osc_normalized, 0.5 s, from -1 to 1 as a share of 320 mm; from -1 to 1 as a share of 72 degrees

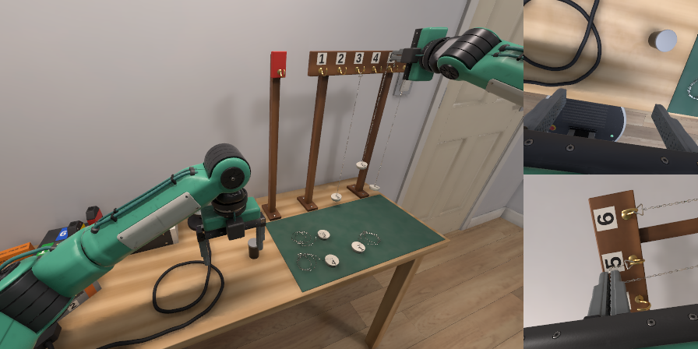R 675 -632 506, 98 -22 -3, -3 0 -100, 2. L 492 -97 132, 0 0 -100, 0 -100 0, 110. Camera 140 -34 525, 82 -30 -49, -34 -94 0

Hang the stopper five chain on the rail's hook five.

[-0.037, 0.000, -0.020, 0.000, 0.000, 0.000, 0.92, 0.000, 0.000, 0.000, 0.000, 0.000, 0.000, -1.00]
